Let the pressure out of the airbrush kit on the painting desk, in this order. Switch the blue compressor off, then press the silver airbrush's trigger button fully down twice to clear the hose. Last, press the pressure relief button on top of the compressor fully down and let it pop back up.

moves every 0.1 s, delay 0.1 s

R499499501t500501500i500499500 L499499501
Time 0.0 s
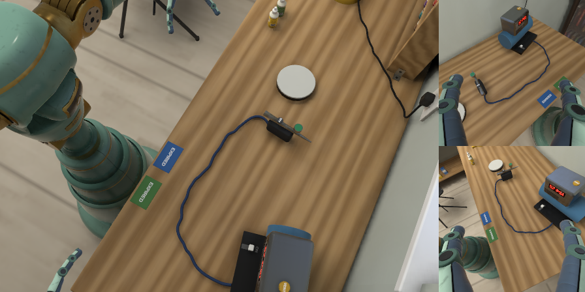C569 R453638247556560557562515423083t500451596i500549597e381650239 L486643369536554424407512465083t500550596i500451597e454671435

R501505503500501500500t500509500i500488500
R505514506499504499500t500512500
R510525509499507499500t500511500i500489500
R515534512499509499500t500509499i500490499
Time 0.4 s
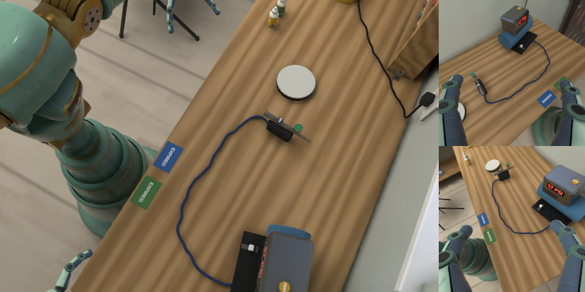C569 R455642248559560554559514421068t500460597i500538597e380651239 L486643369536554424407512465083t500550596i500451597e454671435

R519540514498511499500t500507500i500489500
R521544516498512498500t500506500i500489500
R521546516498513498500t500505500i500488500
R521546516498513499500t500506500i500490500
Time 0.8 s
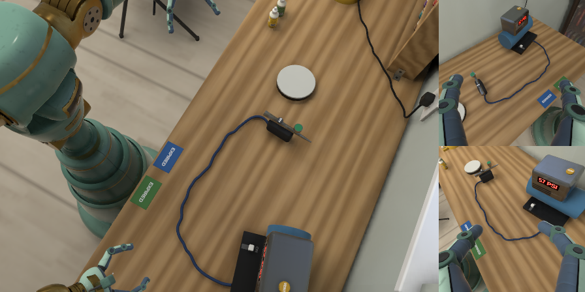C569 R464661254568560542545511412048t500468597i500527597e376656239 L486643369536554424407512465083t500550596i500451597e454671435

R522547516498513499500t500507500i500495500
R523547515498513498500t500507500i500496500
R523546515498513498500t500504500
R523545515498513498500t500505500
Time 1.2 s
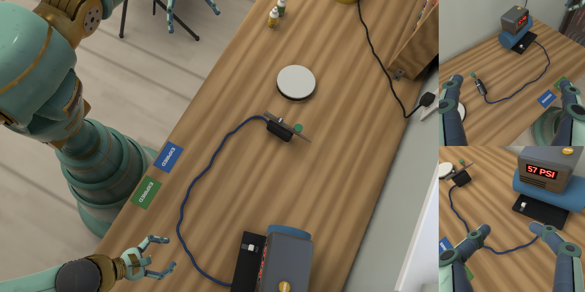C569 R475682260576560526527508404033t500476597i500520597e379664241 L486643369536554424407512465083t500550596i500451597e454671435

R524545514498513498500t500504499i500494498
R525546513498513498500t500512497i500484494
R526546513498513499500t500502500i500501500e526534520
R526545512498513499500e527534525
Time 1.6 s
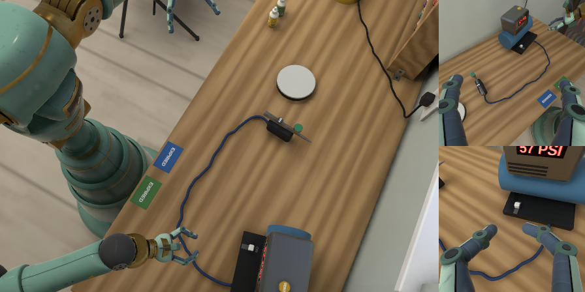C569 R486702266581558510508505400016t500484595i500511594e389677246 L486643369536554424407512465083t500550596i500451597e454671435

R527544510497513498500e527535530
R529544509497513498500e528533535
R528541507498512498500
R526535504498511499500
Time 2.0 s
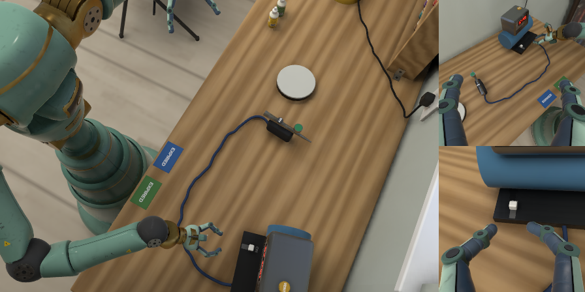C569 R499722270582557492489502401027t500481596i500519597e401691258 L486643369536554424407512465083t500550596i500451597e454671435

R523528502498509499500
R519520500499507499500
R514514499499505499500
R509508498499503499500
